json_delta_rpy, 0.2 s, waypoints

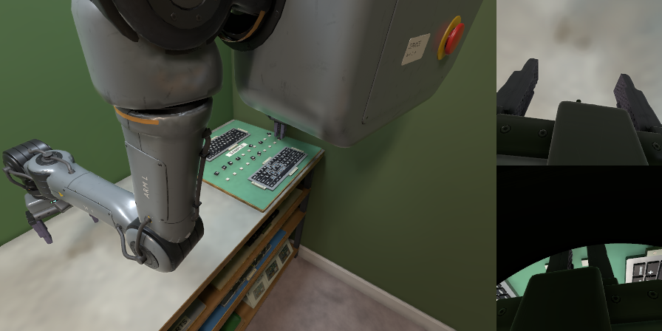R 506 -443 41, 1 0 -100, -97 -24 -1, 22. L 433 409 104, 0 0 -100, 0 -100 0, 94. Base. Camera -187 342 606, 62 -53 -58, -65 -76 0

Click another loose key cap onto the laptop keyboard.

{"right": {"position": {"x": 0.0, "y": 0.0, "z": -6.0}, "rotation": {"roll": 0.1, "pitch": 0.4, "yaw": -0.4}}, "left": {"position": {"x": 0.1, "y": 0.0, "z": 0.3}}, "base": {"forward": -0.3, "left": 0.3, "turn_left": -0.1}}
